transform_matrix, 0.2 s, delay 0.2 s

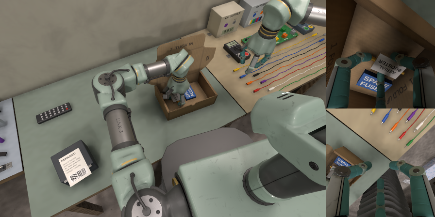R 441 -300 199, 0 0 -100, -94 -34 0, 44, tips 0 -30 146, 26 15 146, -26 15 146. L 488 -21 17, 0 0 -100, 42 91 0, 47, tips 0 33 146, 26 -15 146, -28 -16 146. Base. Camera 18 195 763, 50 -16 -85, -29 -96 1
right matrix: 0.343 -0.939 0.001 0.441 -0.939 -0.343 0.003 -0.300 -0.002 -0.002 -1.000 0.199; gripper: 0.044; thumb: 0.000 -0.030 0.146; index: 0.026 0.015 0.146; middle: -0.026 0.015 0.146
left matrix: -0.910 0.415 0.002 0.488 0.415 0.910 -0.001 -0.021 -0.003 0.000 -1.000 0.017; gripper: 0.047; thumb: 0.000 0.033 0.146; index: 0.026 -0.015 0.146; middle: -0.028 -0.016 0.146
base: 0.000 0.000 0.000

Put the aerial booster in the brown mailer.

right matrix: 0.343 -0.939 0.002 0.441 -0.939 -0.343 0.003 -0.300 -0.002 -0.003 -1.000 0.199; index: 0.026 0.015 0.147; middle: -0.026 0.014 0.146
left matrix: -0.909 0.416 0.001 0.488 0.416 0.909 0.000 -0.021 -0.001 0.000 -1.000 0.016; gripper: 0.052; thumb: 0.000 0.036 0.146; index: 0.028 -0.016 0.146; middle: -0.031 -0.017 0.146
